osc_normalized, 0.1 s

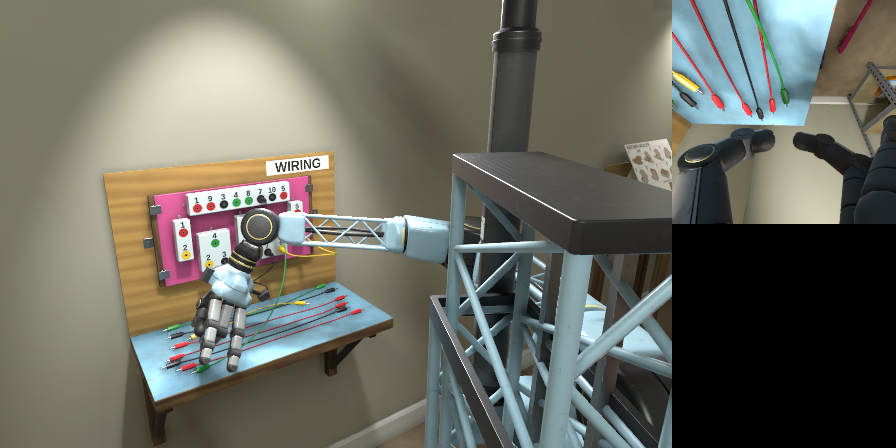R -602 464 821, -49 -26 -83, 47 -88 0, 21, tips 0 -23 158, 30 124 157, 0 21 160, -30 124 157. Base. Camera -314 -413 1342, 1 96 -29, 100 -2 -1

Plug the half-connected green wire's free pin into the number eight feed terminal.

[-0.001, -0.001, -0.036, 0.000, 0.000, 0.000, 0.72, 0.000, 0.000, 0.000, 0.000, 0.000, 0.000, 0.000, 0.000, 0.000, 0.000, 0.000, 0.000, 0.000, 0.000, 0.000]
